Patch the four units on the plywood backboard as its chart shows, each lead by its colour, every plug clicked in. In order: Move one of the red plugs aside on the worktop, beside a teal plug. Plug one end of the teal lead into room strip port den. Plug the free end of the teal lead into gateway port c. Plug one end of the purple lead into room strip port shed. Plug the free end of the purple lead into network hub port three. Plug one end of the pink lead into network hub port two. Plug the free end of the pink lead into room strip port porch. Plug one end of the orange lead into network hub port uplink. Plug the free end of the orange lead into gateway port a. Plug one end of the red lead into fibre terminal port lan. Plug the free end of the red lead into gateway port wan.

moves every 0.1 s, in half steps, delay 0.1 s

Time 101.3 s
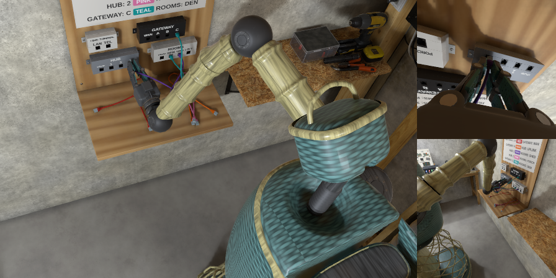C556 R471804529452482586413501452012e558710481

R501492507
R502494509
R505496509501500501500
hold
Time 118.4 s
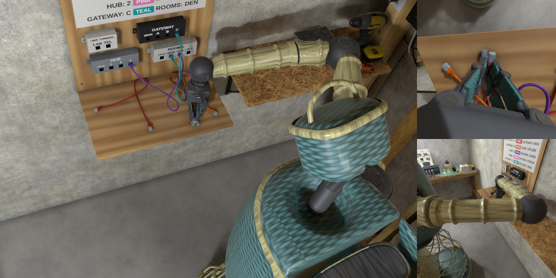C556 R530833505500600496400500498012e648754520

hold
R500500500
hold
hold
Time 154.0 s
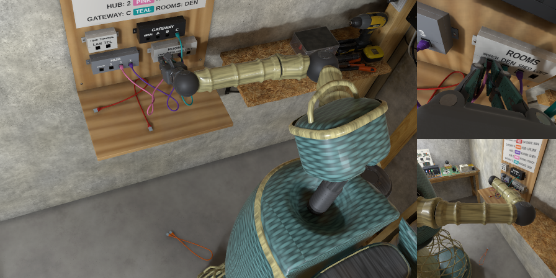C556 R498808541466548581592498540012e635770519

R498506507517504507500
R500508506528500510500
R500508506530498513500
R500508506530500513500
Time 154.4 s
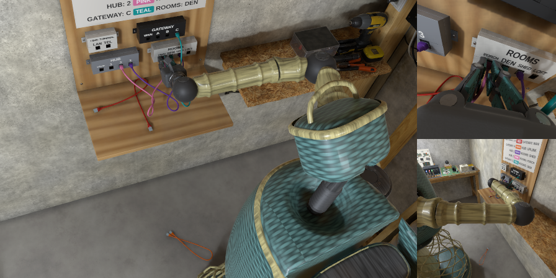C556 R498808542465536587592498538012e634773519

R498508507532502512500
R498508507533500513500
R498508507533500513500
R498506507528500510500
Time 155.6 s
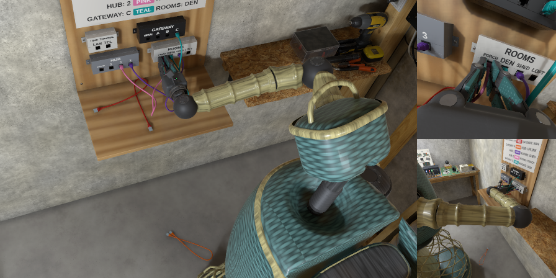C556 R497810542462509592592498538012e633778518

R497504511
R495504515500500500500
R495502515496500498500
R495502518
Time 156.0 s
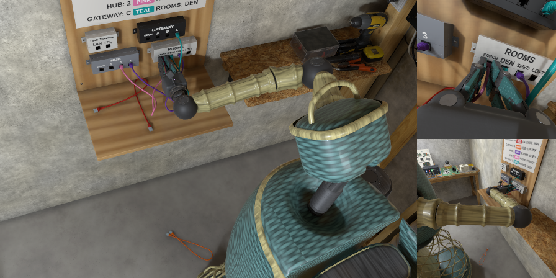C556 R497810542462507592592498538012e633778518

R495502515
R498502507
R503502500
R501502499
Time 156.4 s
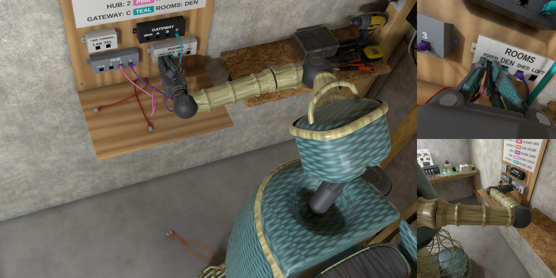C556 R497810542462509592592498538012e633778518

R501502499
hold
hold
R503504497505496503500
R506506495508494503500
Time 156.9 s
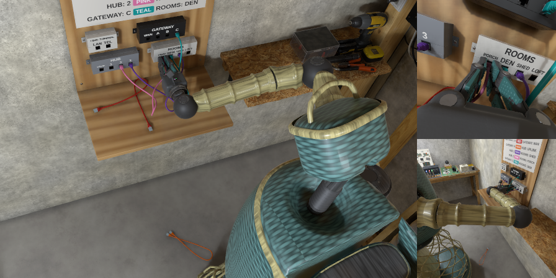C556 R497810542462509592592498538012e633778518

R505502493496502498500e501510499
R502498490482512492500e483502499
R503500492490508495500
R505504493506498500500
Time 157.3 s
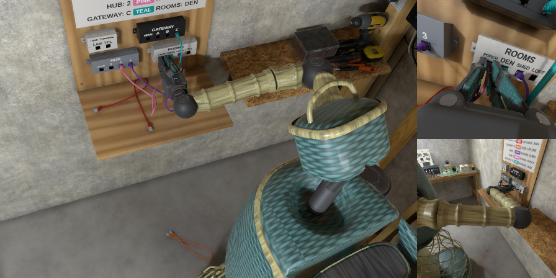C556 R497809542464512592593498537012e633778518

R506504495508494503500
hold
hold
hold
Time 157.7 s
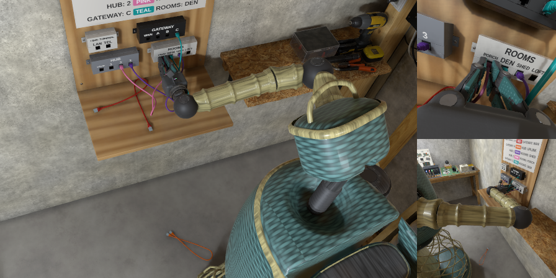C556 R497810542462509592592498538012e634778518

R500504503503500500500
R495504512504500502500
R493504517
R493502519499502499500
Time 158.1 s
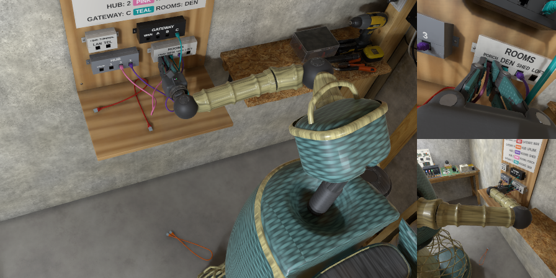C556 R497810542462508592592498539012e633779518

hold
R495502518
R498502510499500499500
R503502500
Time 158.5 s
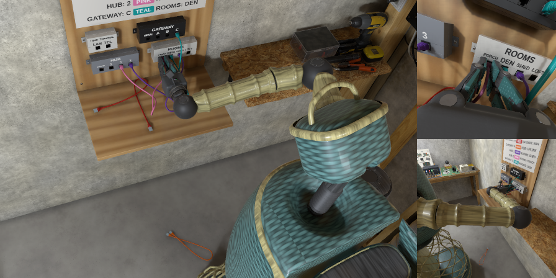C556 R497810542462508592592498538012e633779518

R501502499
R501502499
hold
hold
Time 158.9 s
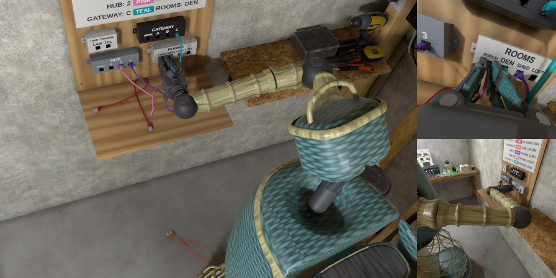C556 R497810542462508592592498538012e633779518

R503504497504496502500
R506506495508494503500
R505502493496502498500
R502498490482512492500
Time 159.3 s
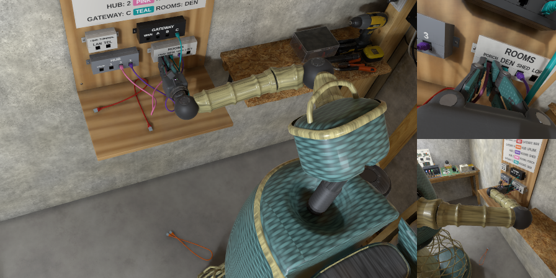C556 R497810542460505591592498540012e635779518

R503500492490508495500
R505504493505496503500
R506504495508494503500
hold
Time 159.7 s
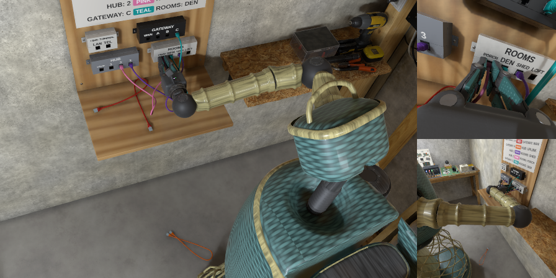C556 R497810542463511592593499537012e633778518

hold
R500504503503500500500
R495504512506500500500
R493502517503502500500
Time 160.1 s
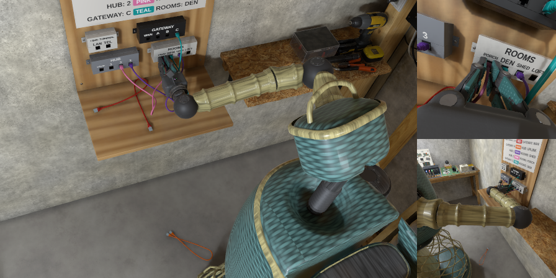C556 R497810542462509592592498538012e634778518

R493502519497502500500
R493502519496500498500
R495502518
R498502510
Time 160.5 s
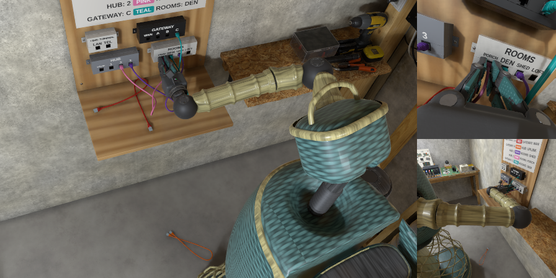C556 R497810542462508592592498538012e633778518

R503502500
R501502499
R501502499
hold
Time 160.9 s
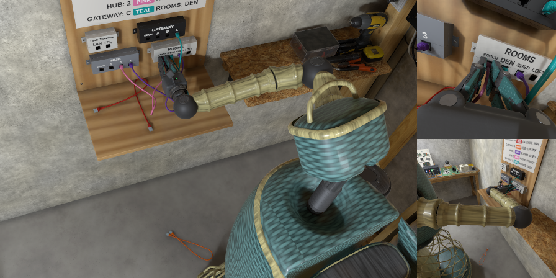C556 R497810542462509592592498538012e633778518

hold
R503504497507496502500
R506506495508494503500
R505502493496502498500
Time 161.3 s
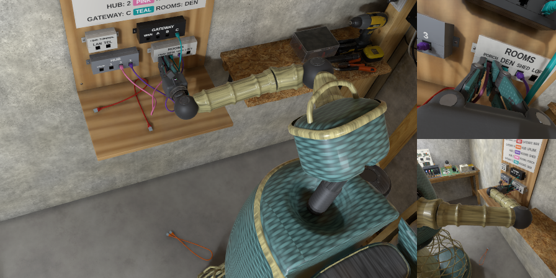C556 R497810542460506592592498540012e634778518

R502498490482512492500
R503500492490508495500
R505502493504498502500
R506504495508494503500
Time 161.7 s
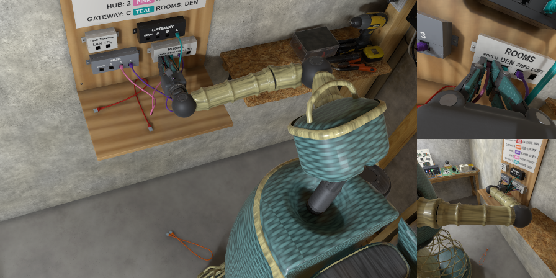C556 R497809542465513593593498536012e632778518

hold
R505502493
hold
hold
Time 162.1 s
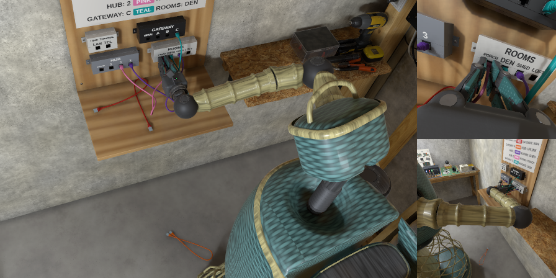C556 R497810542462509592592498539012e634778518

hold
R505502493500502500511
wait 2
R500500497
R499500496
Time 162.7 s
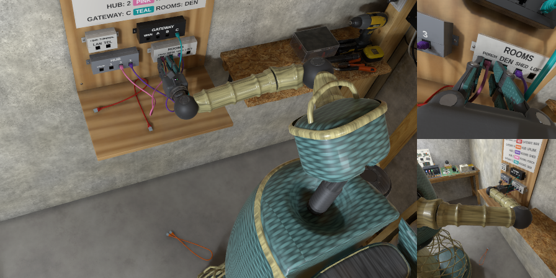C556 R498810541463509592593498538023e634778518

R500496492
R505490488
R507478483
R507470481
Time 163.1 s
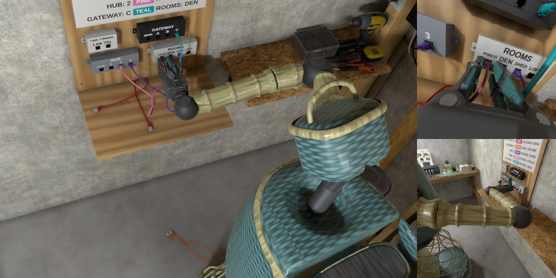C556 R499809540463509592593498538023e634778518

R509464474
R513464467
R515472457
R520482450
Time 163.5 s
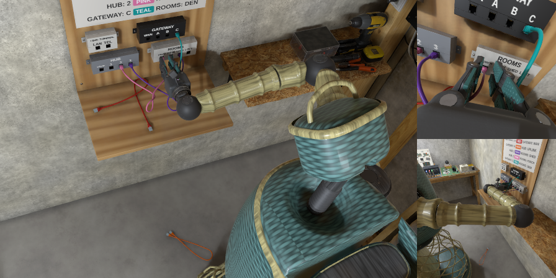C556 R501802535462509592593498538023e635775518

R520494450
R516502461e501510499
R508502479e501512499
hold
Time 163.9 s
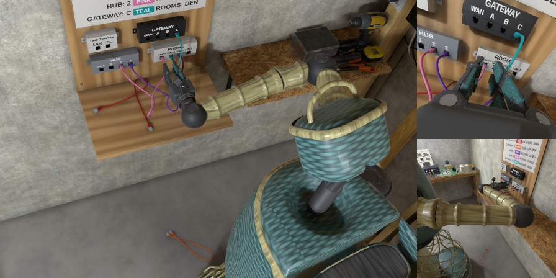C556 R505800524462509592592498538023e636775518

R500500500
hold
hold
hold
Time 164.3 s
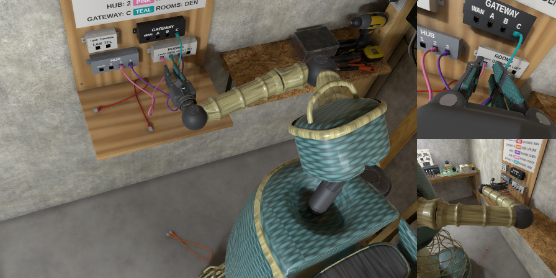C556 R505800524463509592593498538023e636776518

hold
hold
hold
hold
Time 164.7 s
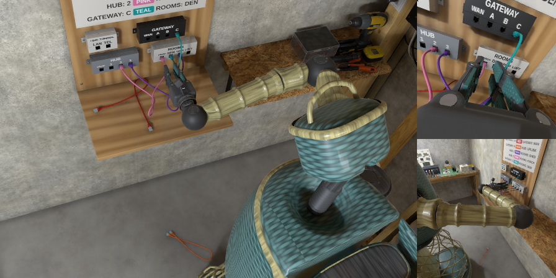C556 R505800524463509592593498538023e636776518

R507492472492500497500
R514484444482500492500
R520476418472500487500
R527476401465500485500
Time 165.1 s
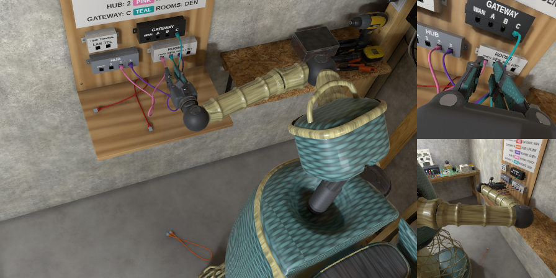C556 R506798518463516591593498538023e635775518

R530480393461500484500
R533486390460500482500
R535498389457500482500e463494498
R536512390457500482500e464462502
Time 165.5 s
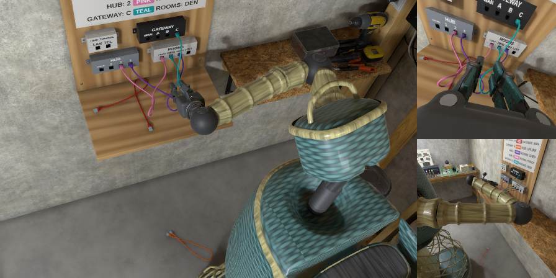C556 R513794496466544583592498539023e630774518

R539524393457500482500e469438504
R541534396456502481500e474434504
R539552403456502481500e480438502
R536568411459500481500e484438501
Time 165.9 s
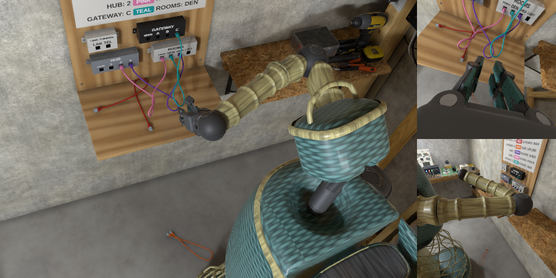C556 R521799473473572564592499539023e624764519

R530586428463500482500
R526598445465500485500e499484501
R518608463468500488500e504500499
R511610474474500489500e510550499
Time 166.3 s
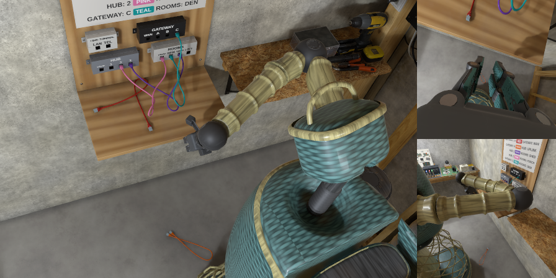C556 R528816457483589543592499540023e621757519

R509616484478500490500e517582498
R506612492481500493500e520576495
R505614493481500493500e520576493
R505612493483500493500e519574491
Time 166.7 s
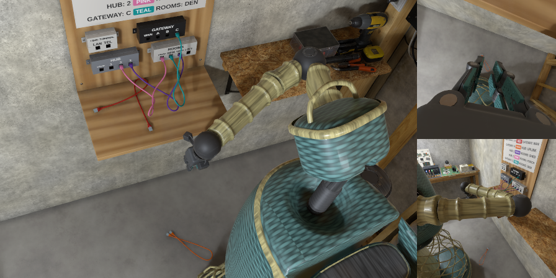C556 R530841453489596527592499540023e624770518

R503614495483500493500
R504614496483500493500
R503612497485500495500
R501612499488500495500e514564485
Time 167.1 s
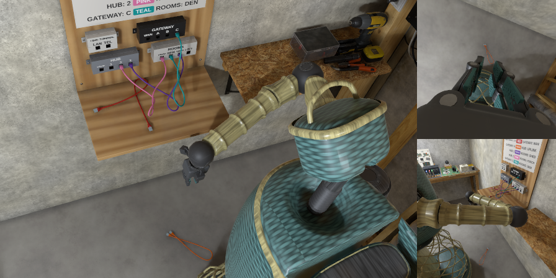C556 R530866452495599514592499539023e627785516

R501612501492500497500e508564482
R498612504493500498500e505558482
R498612507493500498500e503556479
R495612510494500500500e500554479
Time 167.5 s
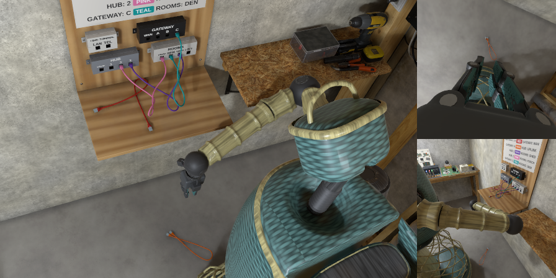C556 R531891452498600506592499539023e628799512

R497612511496500498500e498554477
R497610511496500498500e494554476
R495610512497500500500e493552474
R495606510497500500500e490550474
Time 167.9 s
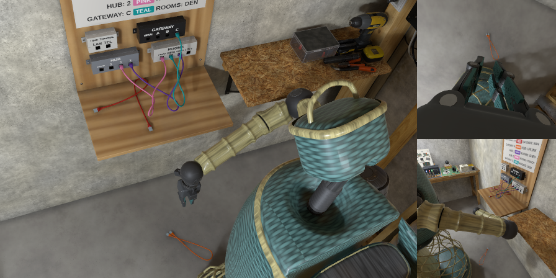C556 R530916454500600502592499539023e627811507

R495588510e493542477
R497566508499500501500
R498536504
hold
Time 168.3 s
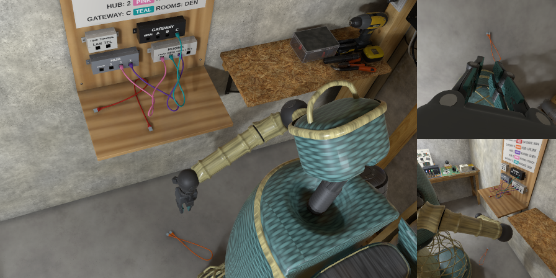C556 R529936456500600500592500539023e624820502

hold
hold
R500500500
R500504500
R500510500e500510500
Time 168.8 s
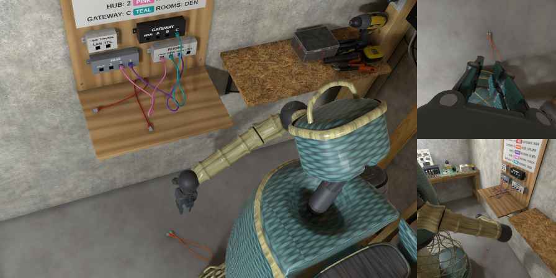C556 R529937456500600500592500539023e624821501

R499516499e500518500
R500520500e500524500
R500526500e500528500
R501534499e500534500
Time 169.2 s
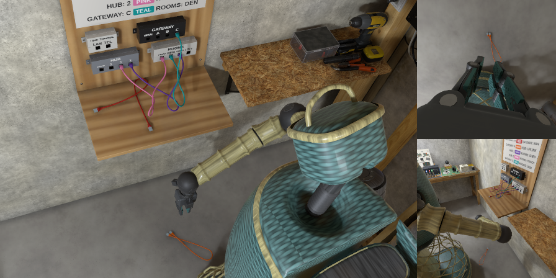C556 R529940456500600500592500539023e624824501

R501540499e499540499
R500546500e499542499
R500548500e497544497
R500544500e499542499
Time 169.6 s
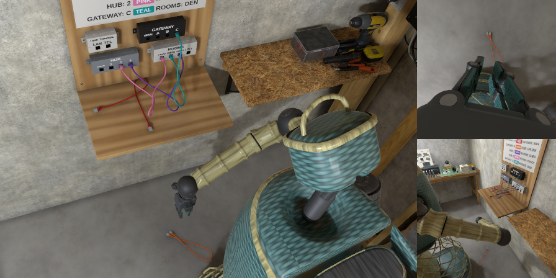C556 R529949456500600500592500539023e624833501

R500538500e500540500
R500540500e500540500
R500542500e499540499
R500538500e500538500
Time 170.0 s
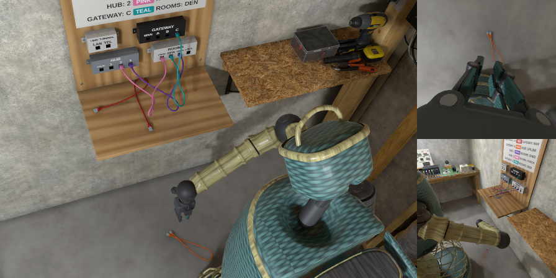C556 R529959456500600500592500539023e624842501

R500538500e500538500
R500536500e500538500
R500536500e500538500
R499536501e499538501
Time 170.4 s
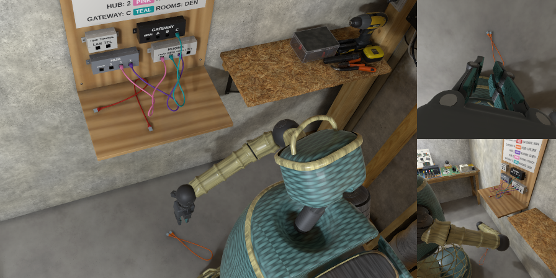C556 R529966456500600500592500539023e624850501

R500540500e499540501
R500540500e500542500
R500538500e500542500
R500542500e500542500
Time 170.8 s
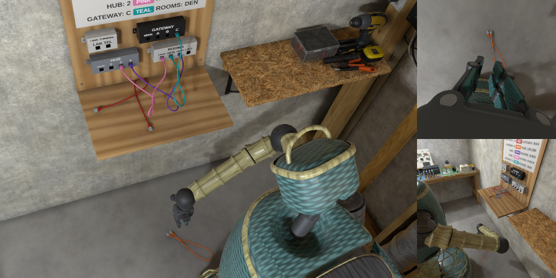C556 R529976456500600500592500539023e624859501

R500542500e500542500
R500544500e499544499
R500542500e500542500
R500540497e500542500
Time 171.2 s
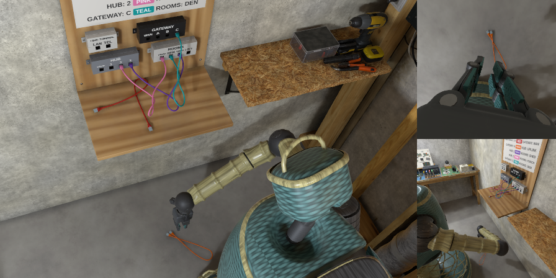C556 R529985456500600500592500539023e624868501

R500542500e500542500
R500542500e500542500
R500540500e500540500
R500536500e500538500
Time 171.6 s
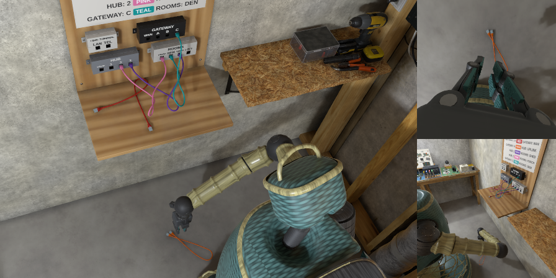C556 R529995456500600500592500539023e624877501

R500536500e500538500
R500538500e500540500
R500542500e500542500
R500542500e500542500
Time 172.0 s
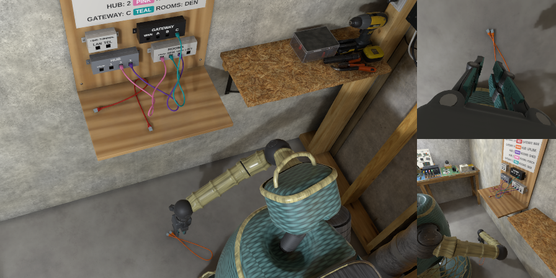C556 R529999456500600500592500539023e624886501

R500542500e500542500
R500540500e500542500
R500540500e500542500
R500542500e499542499
